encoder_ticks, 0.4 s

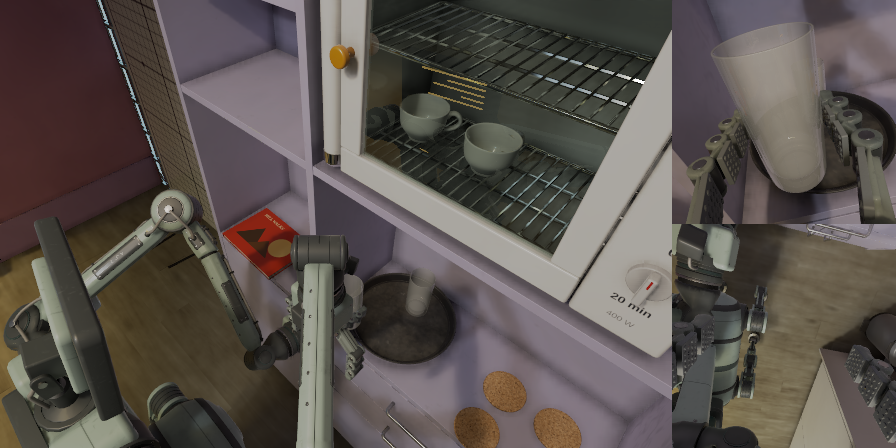R joints 160 49 -125 101 -45 105 -135, 412 -250 350, 0 0 -100, 0 -100 0, 116. L joints 117 -6 -119 109 -149 90 127, 598 -133 180, 99 -7 -15, -7 -100 0, 62. Torso joints 258. Camera 163 -528 1008, 51 51 -70, 70 -71 0
3872,2602,629,3199,1538,3245,507,116,3376,1980,694,3285,351,3074,3492,62,258

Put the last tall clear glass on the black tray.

3872,2604,629,3202,1537,3243,508,116,3268,1915,619,3067,288,2959,3485,53,260
